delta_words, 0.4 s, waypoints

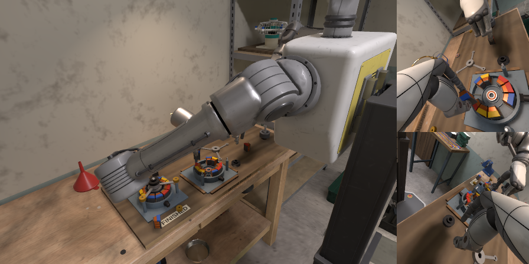R 178 580 995, 0 100 0, -59 0 -80, 23, tips 14 23 134, 16 78 135, 7 47 80, -11 43 71. L -28 561 871, 0 100 1, -24 1 -97, 11, tips 15 -32 134, 17 -69 135, 7 -48 68, -12 -47 60. Base. Camera 709, -2 47 88, 100 4 0

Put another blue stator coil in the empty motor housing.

R right 55 down 36 away 68 cw 26 close 1t500500500i500500500m500500500r500500500 L right 46 down 26 near 48 ccw 10 close 11t501487496i502512496m500500501r500501500 B500500500
